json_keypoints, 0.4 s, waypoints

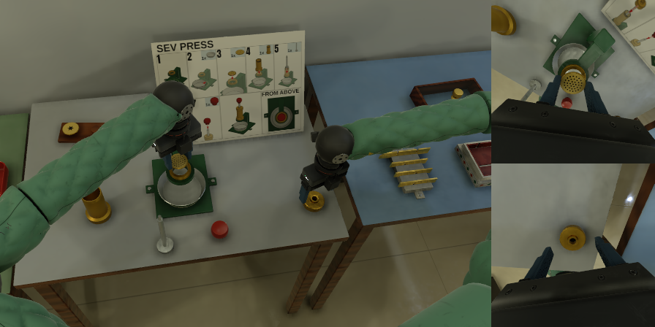R 543 -260 59, 0 0 -100, -4 -100 0, 80. L 748 40 156, 0 0 -100, 11 -99 0, 45. Camera 139 275 1085, 46 -33 -82, -51 -86 6
{"right": {"points": [543.5, -260.2, 179.4, 545.3, -210.0, 59.5, 541.5, -310.1, 59.4]}, "left": {"points": [747.2, 39.7, 276.1, 751.1, 7.8, 156.0, 743.9, 72.5, 156.2]}}

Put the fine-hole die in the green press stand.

{"right": {"points": [544.0, -259.7, 179.4, 545.7, -209.6, 59.4, 541.8, -309.7, 59.4]}, "left": {"points": [743.6, 38.9, 251.8, 745.9, 11.5, 131.7, 740.2, 66.4, 131.8]}}
